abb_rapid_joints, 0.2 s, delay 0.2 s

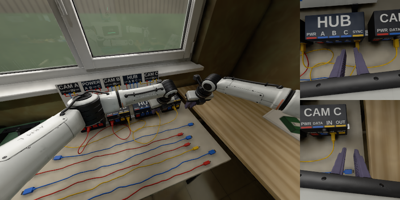R joints 88 35 -100 76 78 -60 35, 649 -205 104, 39 7 -92, 19 -98 0, 23. L joints 77 -1 -85 62 53 -88 91, 599 8 89, 35 18 -92, 48 -88 0, 23. Torso joints 289. Base. Camera 154 7 562, 76 7 -65, 9 -100 0
T_ROB_R: MoveAbsJ [88.4,35.1,-100.0,76.4,77.7,-59.6,35.3], vmax, fine, tool0;
T_ROB_R: g_MoveTo 22.8;
T_ROB_L: MoveAbsJ [77.2,-0.7,-85.3,61.9,53.2,-88.3,91.4], vmax, fine, tool0;
T_ROB_L: g_MoveTo 22.8;
Set_torso [289.1];
Set_base [0.0,0.0,0.0];

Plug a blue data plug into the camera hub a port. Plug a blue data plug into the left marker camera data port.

T_ROB_R: MoveAbsJ [89.2,34.4,-101.7,82.2,71.1,-64.4,57.6], vmax, fine, tool0;
T_ROB_L: MoveAbsJ [75.9,13.2,-84.0,83.3,54.7,-99.6,110.4], vmax, fine, tool0;
Set_base [0.3,0.0,0.0];
